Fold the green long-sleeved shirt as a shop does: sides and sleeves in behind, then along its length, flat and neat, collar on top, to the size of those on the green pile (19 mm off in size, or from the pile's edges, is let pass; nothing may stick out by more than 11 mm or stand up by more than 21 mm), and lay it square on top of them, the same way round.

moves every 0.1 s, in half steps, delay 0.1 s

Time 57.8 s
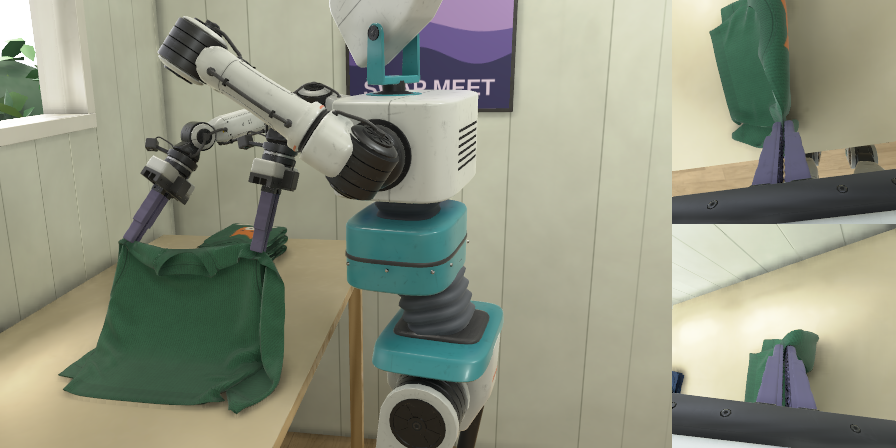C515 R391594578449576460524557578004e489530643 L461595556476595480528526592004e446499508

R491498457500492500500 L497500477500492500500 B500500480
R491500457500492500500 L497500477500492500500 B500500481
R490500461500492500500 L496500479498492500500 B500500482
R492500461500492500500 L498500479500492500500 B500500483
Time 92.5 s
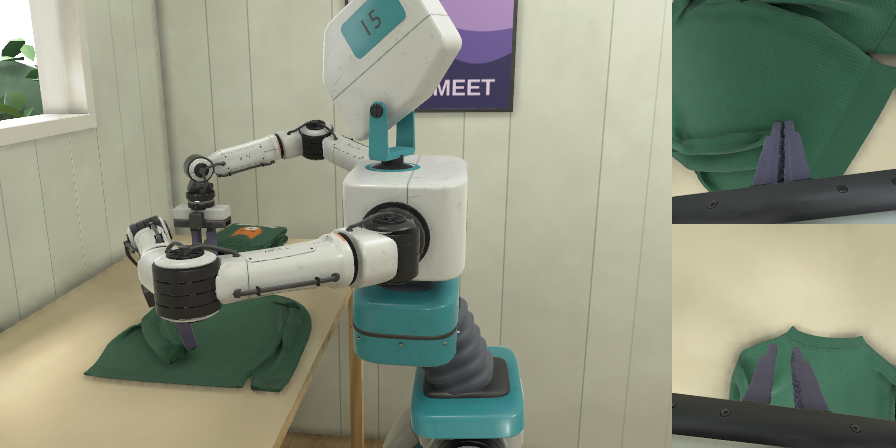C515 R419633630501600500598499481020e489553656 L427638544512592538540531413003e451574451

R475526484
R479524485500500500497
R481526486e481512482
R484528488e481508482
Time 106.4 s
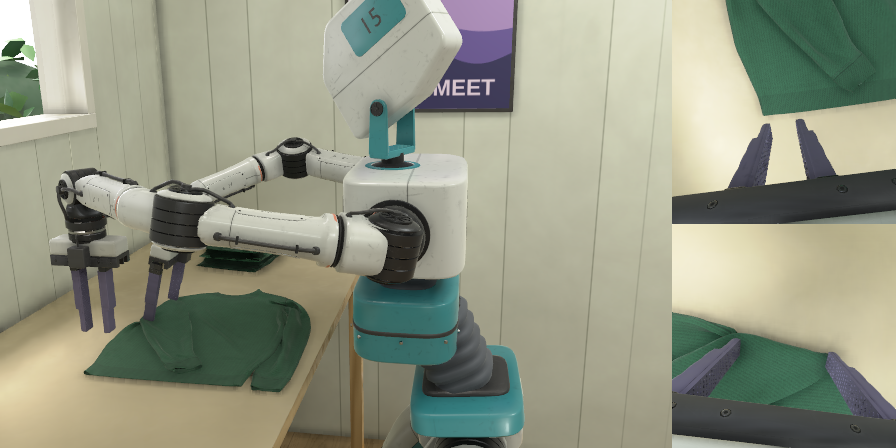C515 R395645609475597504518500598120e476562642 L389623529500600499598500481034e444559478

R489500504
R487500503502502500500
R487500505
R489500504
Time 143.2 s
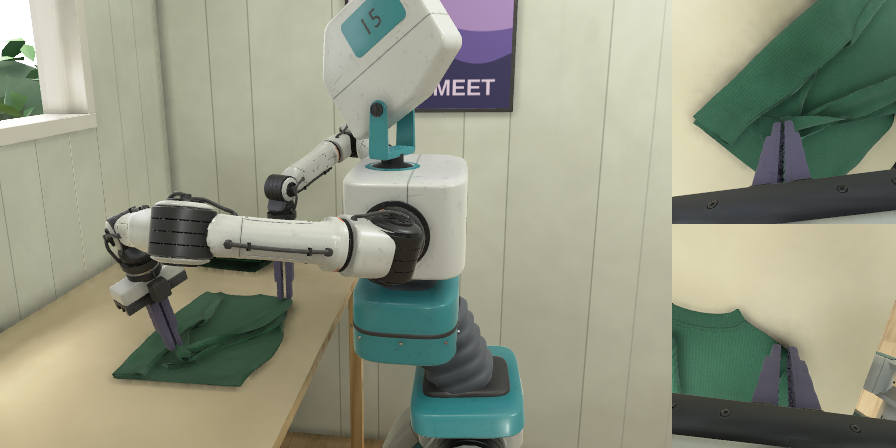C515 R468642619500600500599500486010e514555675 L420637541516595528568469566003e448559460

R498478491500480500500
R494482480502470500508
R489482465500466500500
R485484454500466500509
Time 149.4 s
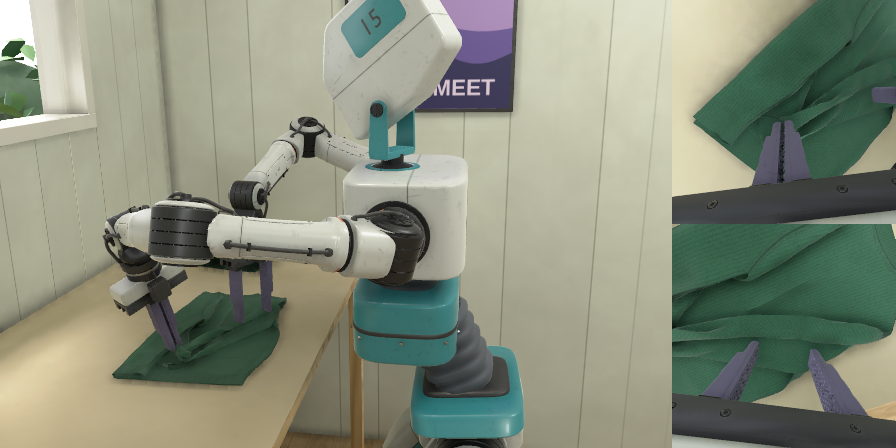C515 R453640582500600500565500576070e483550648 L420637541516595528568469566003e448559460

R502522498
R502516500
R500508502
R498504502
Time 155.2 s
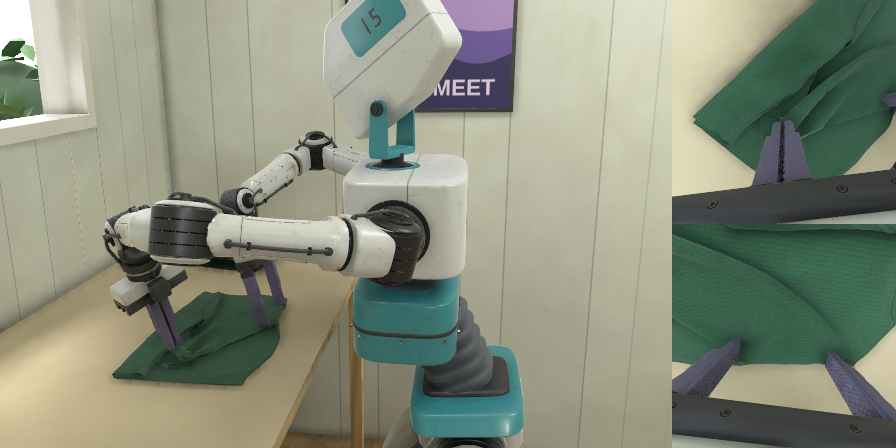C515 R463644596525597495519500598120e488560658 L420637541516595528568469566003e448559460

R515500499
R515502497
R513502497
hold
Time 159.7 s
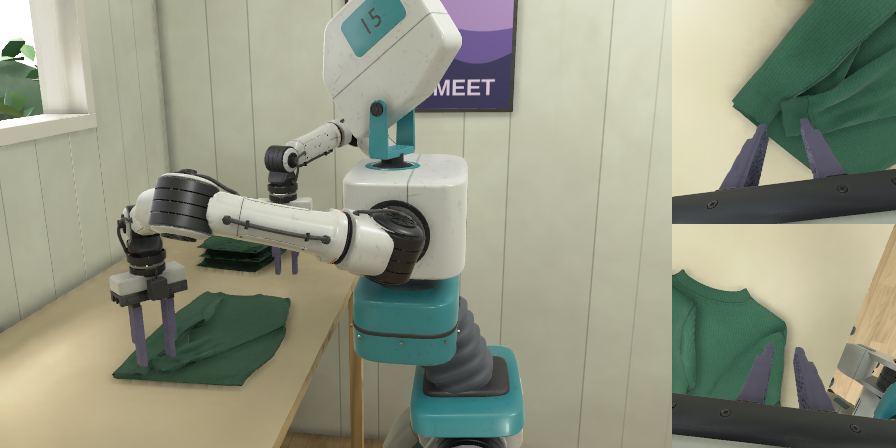C515 R470626614501600499599499489028e516547673 L414638531501600500577499564045e448551467

L507464495500516500500
L511476494500524500500
R500500500500500500500 L514484491500530500496e509490488
L519488490500532500500
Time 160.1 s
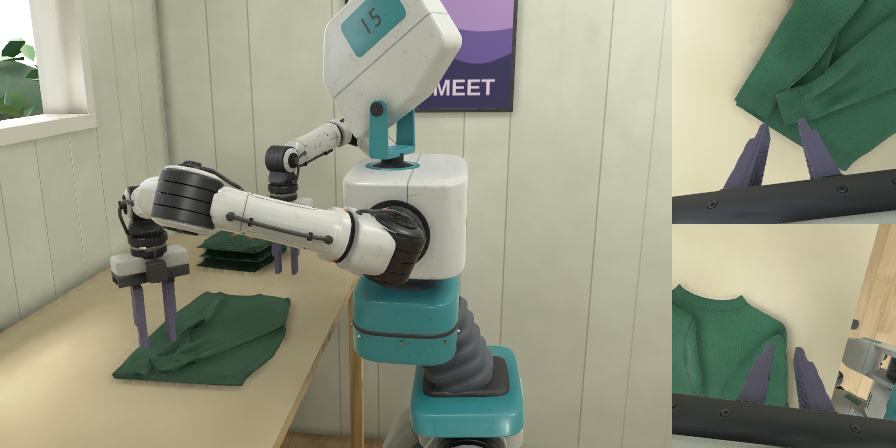C515 R470626614500600500598500481028e515547672 L416630529500600500586500552040e450548464

L527490489500532500500
L533490489500534500500
L538490486500534500496
L545492483500534500500
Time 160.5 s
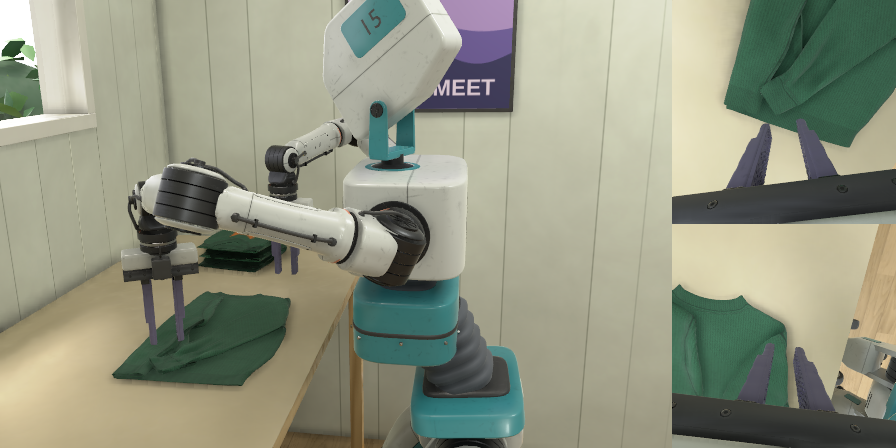C515 R470626614500600500598500481028e516547672 L422628527500600501596500528036e452547459

L549494482498534500500
L553494483498532498500e516492473
L557496482500532498496e518492471
L561498480500534500500
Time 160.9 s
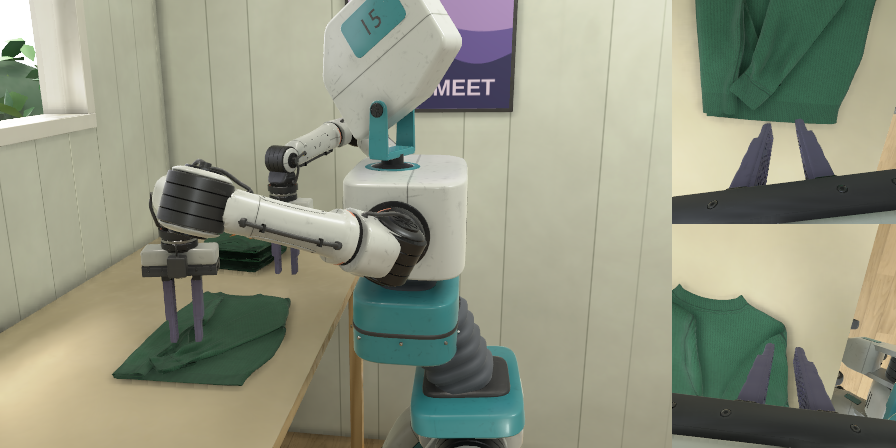C515 R470626614501600500598500481028e516547672 L433626523500600500600500502032e456546453

L560498480500532500500
L537498488500518498500
L513500497
L502502500498500498500
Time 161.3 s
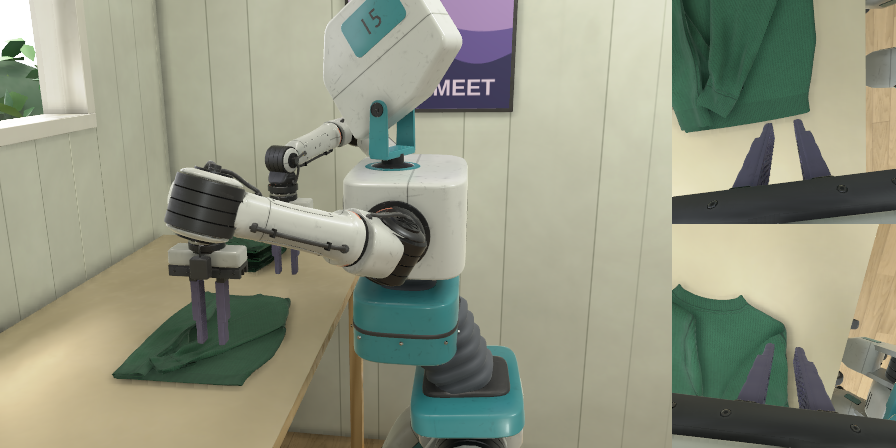C515 R470626614500600500598500481028e516547672 L444626519499600501598501481028e459546446

hold
R500502500 L500502500
R500514500500498500500 L504514501
R498526500500496500500 L510528502
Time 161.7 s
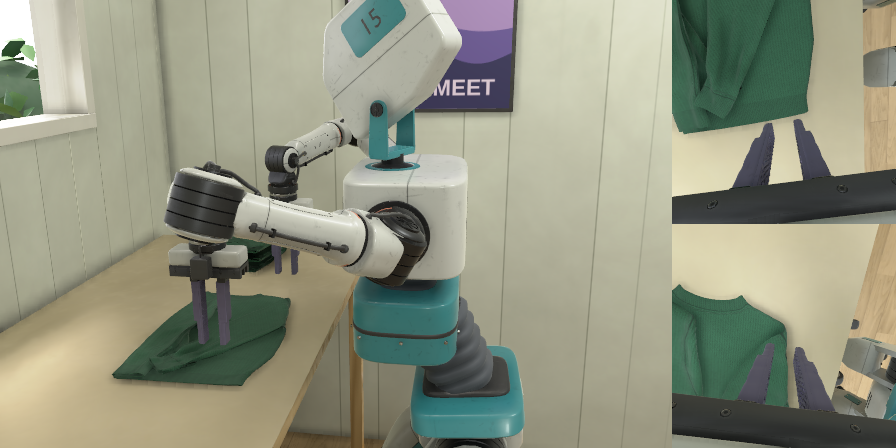C515 R470626614500600500598500481028e515547672 L444626520500600500598500481028e459546447

R496530501500494500500 L514534503
R498532502500494502500 L514534503
R498532502500494502500e494506499 L513534505
R498532500500494500500 L514532503
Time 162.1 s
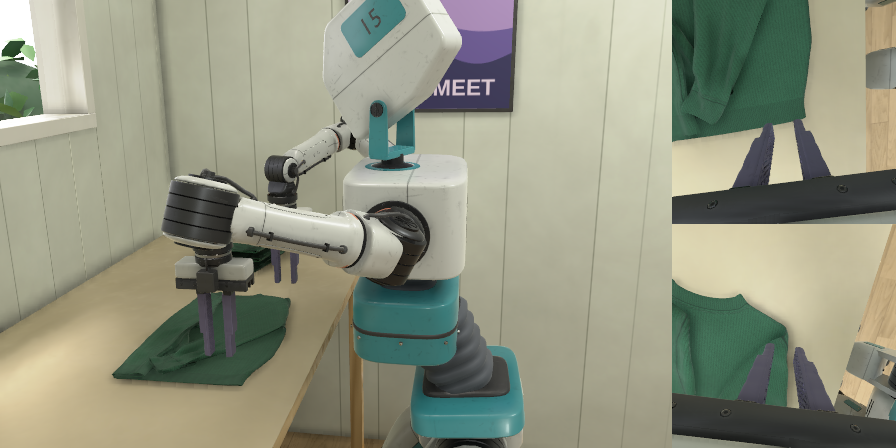C515 R470632614500600500599500485028e514550673 L447633520501600500598500481028e458549447

R498530500500496500500 L512534503e494502511
R498530502500496500500 L512534503e493502513
R498530502500494502500 L513532505e492510510
R498530500500494502500 L512530503500500500500e492512510
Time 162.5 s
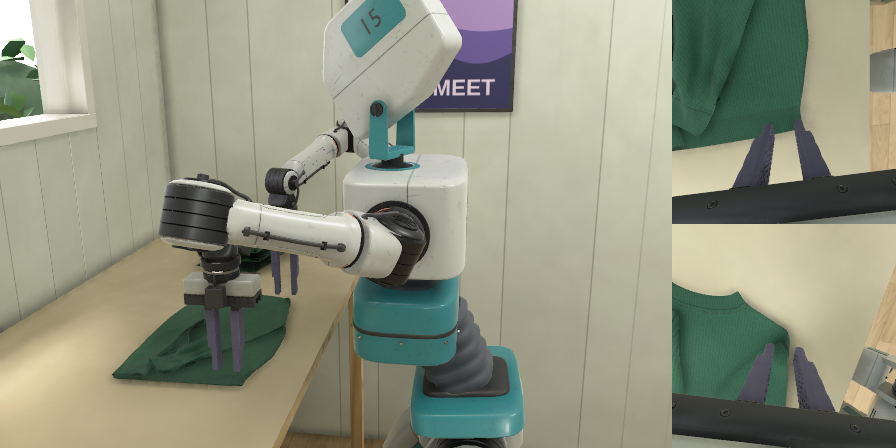C515 R469639614500600500599500489028e512552672 L450640521501600500598499481028e456550449

R498518500 L508518502e494508507
Le498506502
L500500500
hold
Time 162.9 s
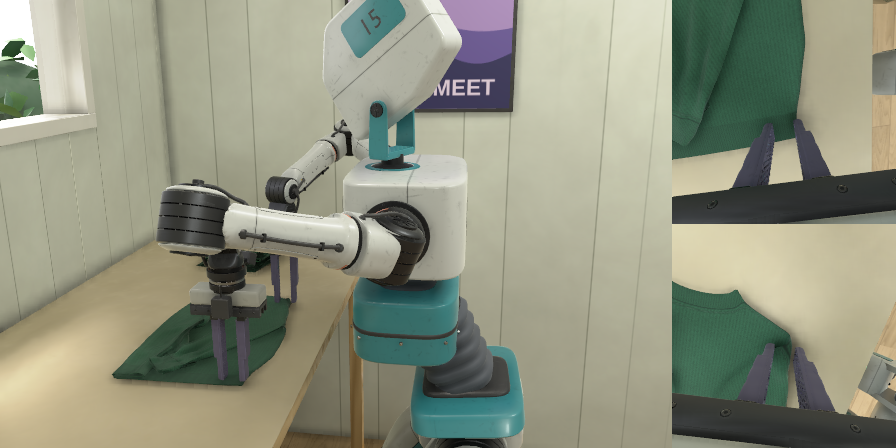C515 R469643614500600500600500492028e511553672 L452645521501600500598499481028e454552451

R500502500
R500508500 L500506500
R502516500 L500512500
R500516500 L500514500
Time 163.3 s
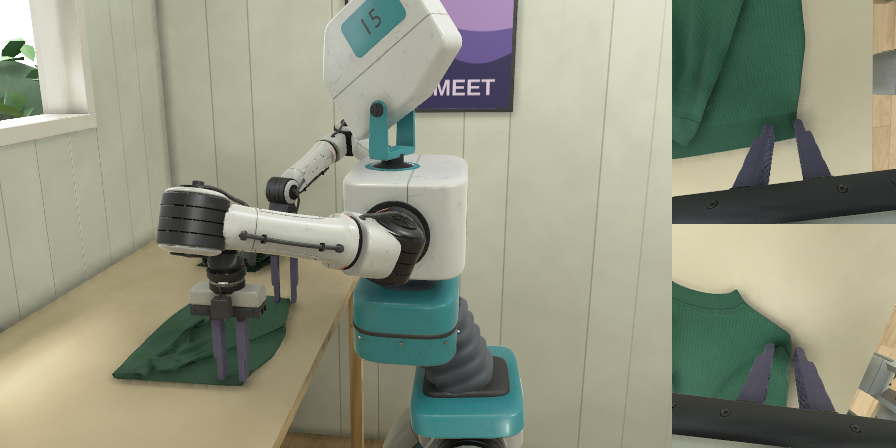C515 R469644614499600500600501492028e511553672 L452645521501600500598499481028e454553450

R500514500 L500512500
R500510500 L500510500
L500508500
R500506500 L500506500
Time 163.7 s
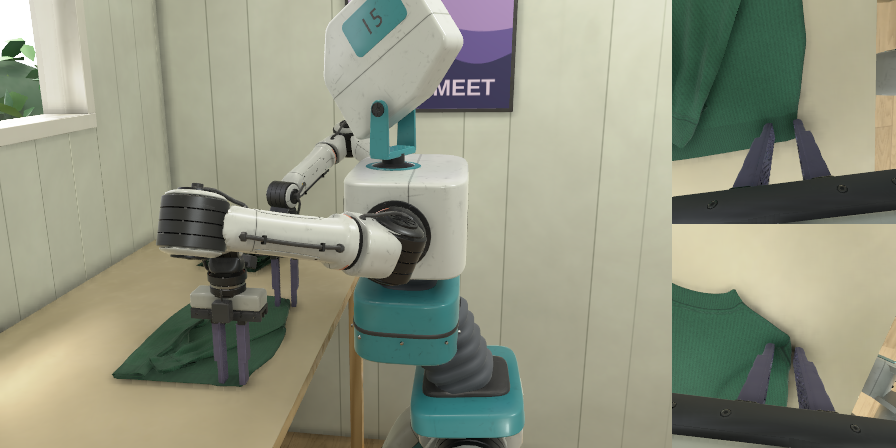C515 R469646614499600500600501492028e510554672 L452646521500600500598500481028e454553451

L500504500
R500504500
R500504500500500498495 L500504500498500500496
hold
hold
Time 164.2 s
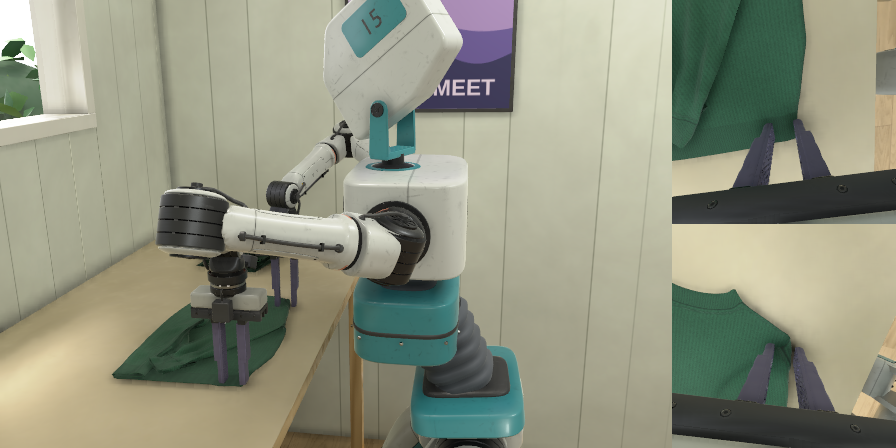C515 R469646614499600500600501492028e510554672 L452646521500600499598500481026e454553451

L500504500
R502504500500500498497 L500504500500500498497
L498504500500500498497
R500504502498500498496 L498504500500500500496
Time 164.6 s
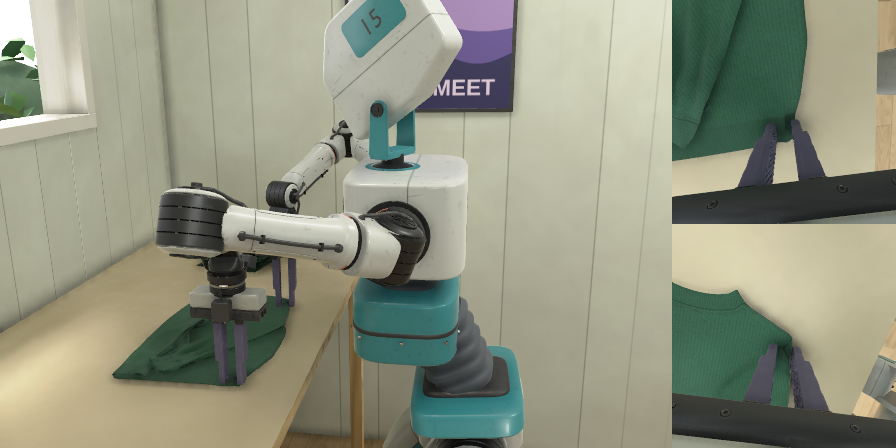C515 R468646614499600501600501492020e510554672 L451646521500600499598500481021e454553451

R498506502 L498504500500500500500
R498506502500500500497 L498504500500500498496
R498504502 L496504501
R498504502500500498496 L496506501500500500497
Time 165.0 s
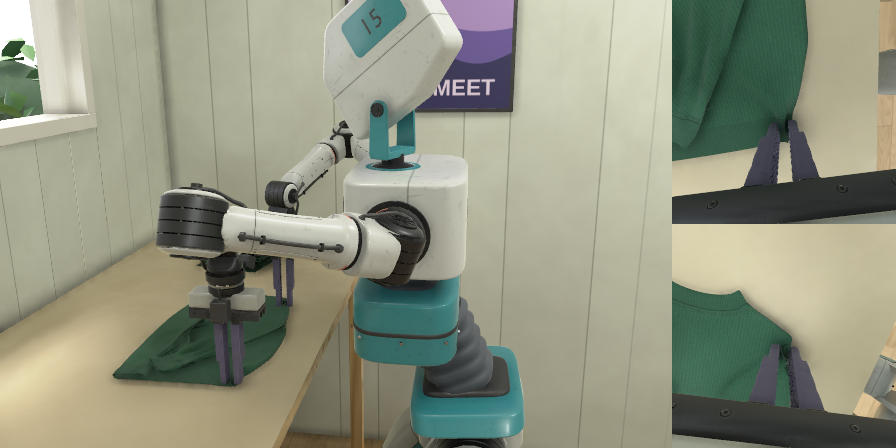C515 R468646614499600500600501492014e510555672 L451646521500600500598500481014e454553451

R496504501 L494506501
R496506501500500500497 L496504501500500500497
R496506501 L494506501
R496504501 L496506501500500498495
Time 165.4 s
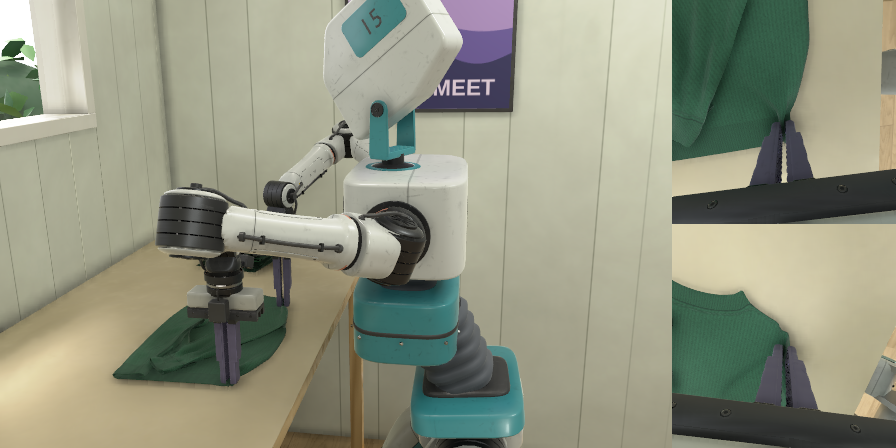C515 R467646614499600500600501492006e509555672 L450646522500600500598500481006e454554451

L496506501
R496504501 L496506499
R496504501 L496506499
hold
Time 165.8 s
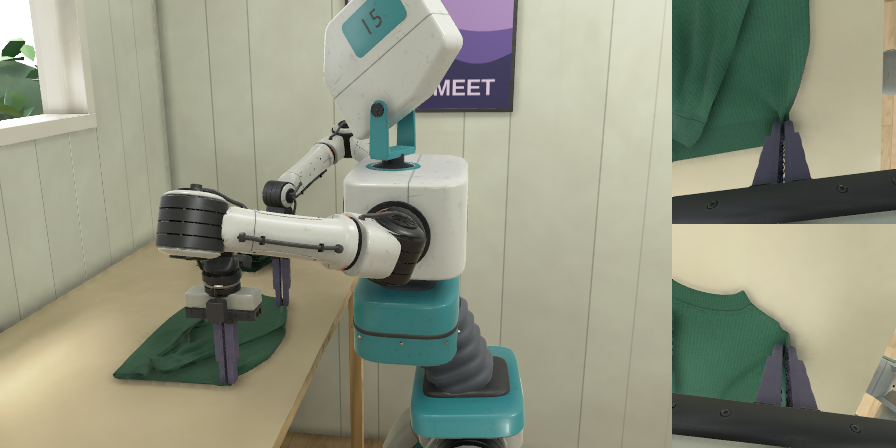C515 R467646614499600500600501492006e509555672 L449646522501600500598499481003e454554451

R498506502
hold
R498504502
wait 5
R500496502501502494500 L498498500498500498500
R499488504502504492500 L496490499497500493500
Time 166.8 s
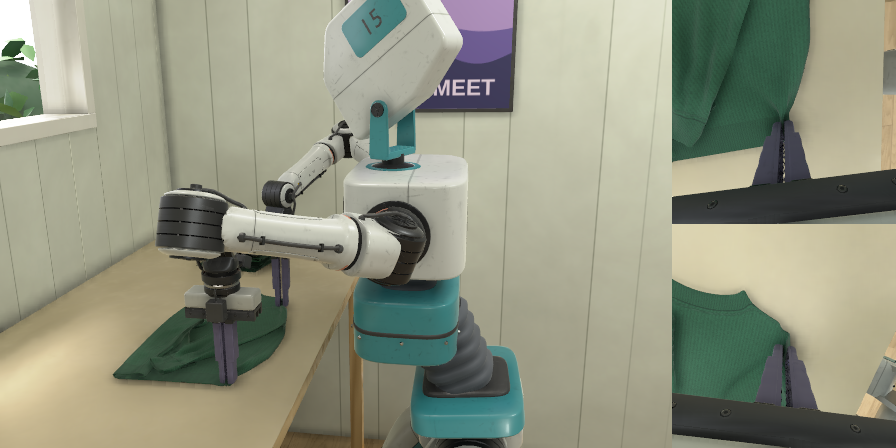C515 R467646614499600500600500492006e509555672 L449646522501600500598499481003e454554451

R497484503500502492495 L496484499498498491500
R497484503500502490500 L496482499500498492500
R497486503500504490500 L494484499500500492500
R497486503500502492500 L494486499498500491500
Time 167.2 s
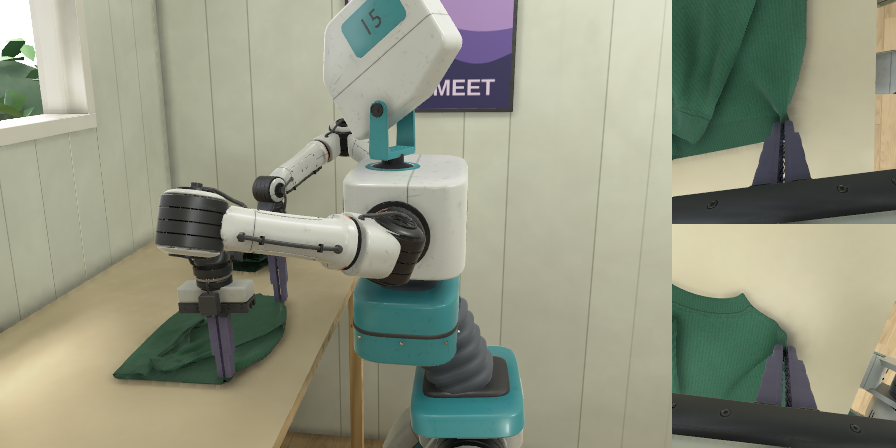C515 R466642615508600500599492489005e507553671 L448643522507600499598493482003e454553452

R497486503500502492500 L494486501498500491500
R495488503498502489500 L494488501498500489500
R495492503499504485500 L494490501497500487500
R495492503497504483500 L494492501496500483500
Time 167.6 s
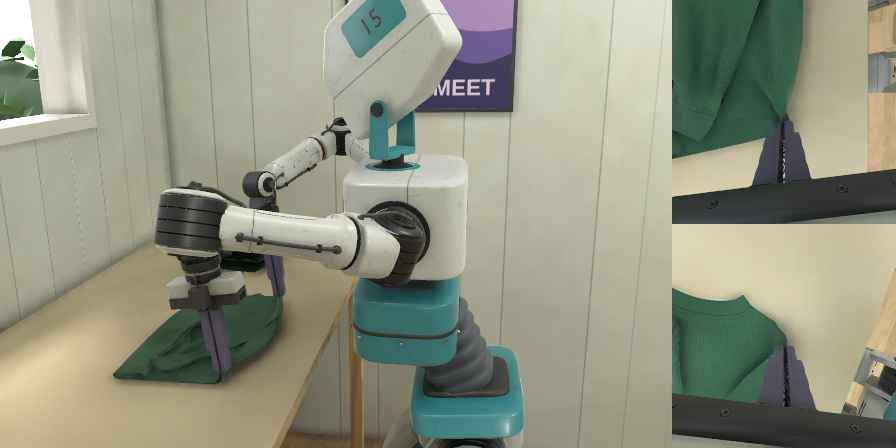C515 R465640616515599499598485488003e506553669 L447640522515599497597485482003e453553452

R493492503498504481500 L492492500496500481500
R491494504498504481500 L487492501498500481500
R489494504498502481500 L485492501497500483500
R489494504496502481500 L485494501496500483500
